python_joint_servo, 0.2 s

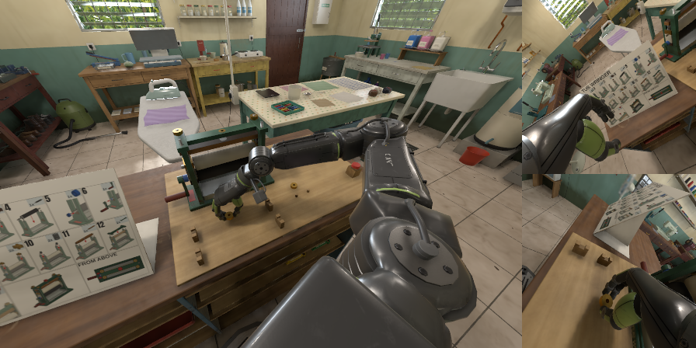R joints 92 69 -106 120 90 -41 -10, 405 -197 47, 0 1 -100, 52 86 0, 18, tips 16 32 123, 25 66 125, 6 65 125, -10 41 58, -21 40 52. L joints 132 82 -85 118 103 -94 26, 353 330 340, 0 0 -100, -97 26 0, 40, tips 14 -20 124, 24 -74 126, 7 -75 125, -10 -40 66, -22 -40 59. Torso joints 431. Base. Head -41 42. Camera 85 -54 527, 56 -49 -67, -65 -76 0
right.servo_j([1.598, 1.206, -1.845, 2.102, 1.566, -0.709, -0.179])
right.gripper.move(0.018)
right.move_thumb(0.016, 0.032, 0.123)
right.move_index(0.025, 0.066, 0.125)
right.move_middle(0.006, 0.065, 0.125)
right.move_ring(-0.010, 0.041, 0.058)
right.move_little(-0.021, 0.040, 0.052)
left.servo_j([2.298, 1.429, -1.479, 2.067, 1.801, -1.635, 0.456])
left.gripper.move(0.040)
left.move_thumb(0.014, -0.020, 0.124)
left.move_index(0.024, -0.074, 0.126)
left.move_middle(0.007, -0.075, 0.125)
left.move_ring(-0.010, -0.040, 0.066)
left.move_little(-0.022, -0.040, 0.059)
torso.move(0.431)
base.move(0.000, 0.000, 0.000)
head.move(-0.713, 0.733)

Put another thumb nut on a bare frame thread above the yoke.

right.servo_j([1.702, 1.188, -1.809, 2.076, 1.708, -0.808, -0.243])
right.gripper.move(0.004)
right.move_thumb(0.017, 0.048, 0.118)
right.move_index(0.023, 0.057, 0.123)
right.move_middle(0.006, 0.058, 0.122)
right.move_ring(-0.010, 0.041, 0.056)
left.servo_j([2.293, 1.429, -1.475, 2.068, 1.800, -1.635, 0.456])
left.move_thumb(0.015, -0.019, 0.124)
left.move_ring(-0.010, -0.040, 0.065)
left.move_little(-0.021, -0.040, 0.059)
